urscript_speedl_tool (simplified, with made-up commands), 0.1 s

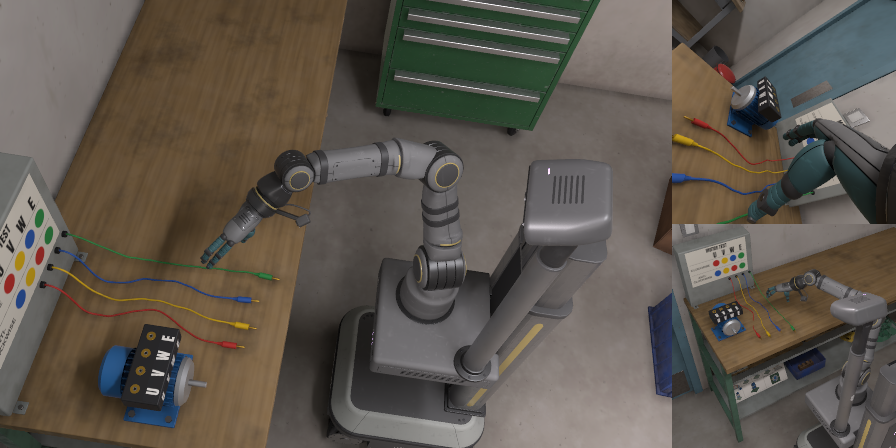R -121 1113 643, -36 93 -4, -63 -28 -72, 81, tips 13 -10 103, 20 89 104, 5 90 105. Base. Camera 1285, 7 84 54, 100 -9 0

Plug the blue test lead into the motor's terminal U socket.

speedl(in_tool([0.036, -0.002, 0.022, 0.09, 0.17, -0.26]), a=5)
rq_move(0)
set_thumb([0.000, 0.020, 0.010])
set_index([0.001, -0.049, 0.010])
set_middle([0.001, -0.030, 0.000])
set_base([0.000, 0.000, 0.00])
